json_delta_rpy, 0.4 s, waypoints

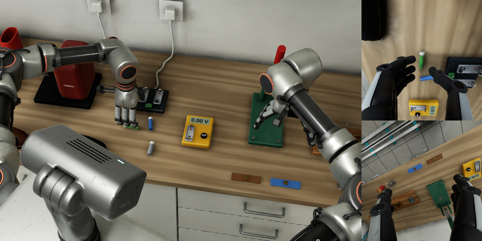R 645 -182 247, 0 0 -100, 0 100 0, 126, tips 0 -75 145, 23 74 147, 0 74 147, -23 74 147. L 599 304 58, 0 0 -100, 96 29 0, 28, tips 0 24 144, 23 -21 146, 0 -21 146, -23 -21 146. Camera -195 -353 1285, 54 32 -78, 50 -86 -1

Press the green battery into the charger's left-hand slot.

{"right": {"position": {"x": 0.1, "y": 0.0, "z": 0.0}}, "left": {"position": {"x": -1.3, "y": 1.9, "z": -24.2}, "grip": 0.17, "thumb": {"thumb_x": 0.0, "thumb_y": -3.9, "thumb_z": -0.9}, "index": {"index_x": 0.0, "index_y": 2.6, "index_z": -0.5}, "middle": {"middle_x": 0.0, "middle_y": 2.6, "middle_z": -0.5}, "ring": {"ring_x": 0.0, "ring_y": 2.6, "ring_z": -0.5}}}
